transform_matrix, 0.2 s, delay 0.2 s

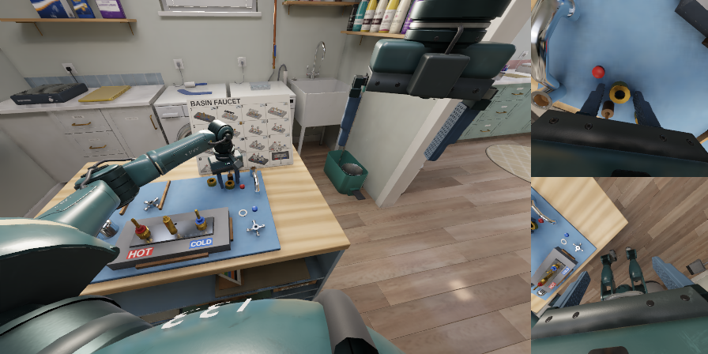R 388 -66 358, 0 0 -100, 0 -100 0, 110. L 534 321 33, 0 0 -100, -70 71 0, 51. Base. Camera 109 28 493, 71 25 -66, 33 -94 0
right matrix: 1.000 0.001 0.000 0.388 0.001 -1.000 0.001 -0.066 0.000 -0.001 -1.000 0.358; gripper: 0.110
left matrix: -0.709 -0.705 -0.002 0.534 -0.705 0.709 0.000 0.321 0.001 0.002 -1.000 0.033; gripper: 0.051
base: 0.000 0.000 0.000

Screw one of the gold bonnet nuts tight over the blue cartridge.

right matrix: 1.000 0.001 0.000 0.388 0.001 -1.000 0.001 -0.066 0.000 -0.001 -1.000 0.357
left matrix: -0.710 -0.705 -0.001 0.534 -0.705 0.710 0.001 0.321 0.000 0.001 -1.000 0.027; gripper: 0.027
